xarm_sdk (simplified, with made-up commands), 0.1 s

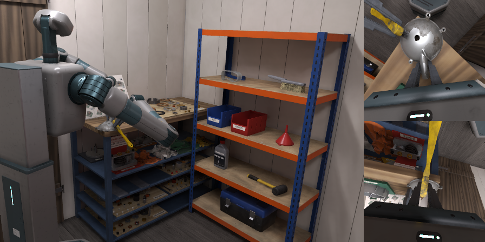R 564 94 900, 11 70 -71, -99 16 0, 21. L 635 210 887, 0 1 -100, -53 85 1, 26. Base. Camera -822 -1152 1470, 84 47 -28, 50 -86 4
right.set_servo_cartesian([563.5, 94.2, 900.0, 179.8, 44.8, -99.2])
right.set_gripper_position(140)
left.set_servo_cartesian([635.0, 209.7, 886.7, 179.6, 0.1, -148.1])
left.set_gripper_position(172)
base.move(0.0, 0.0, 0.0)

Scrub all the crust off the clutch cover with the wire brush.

right.set_servo_cartesian([560.4, 86.8, 888.0, 179.8, 44.8, -99.8])
right.set_gripper_position(2)
left.set_servo_cartesian([633.4, 211.4, 886.5, 180.1, 0.0, -144.1])
left.set_gripper_position(7)
base.move(0.0, 0.1, 0.0)
